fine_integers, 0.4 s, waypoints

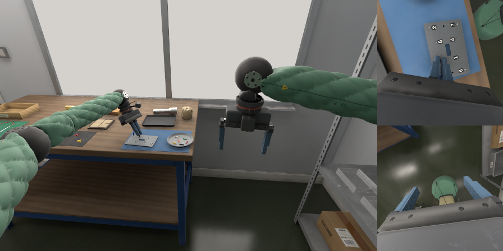R 639 -49 230, 0 0 -100, 0 -100 0, 110. L 973 449 29, -19 -47 -86, -93 37 0, 4. Camera 156 19 551, 86 17 -47, 19 -98 0
63943,-4861,23022,31387,5,-33,11000,97339,44864,2901,14969,-22128,4021,428

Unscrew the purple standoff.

63940,-5034,23036,31386,-13,-42,11000,97227,44739,2886,21208,-17565,5591,24
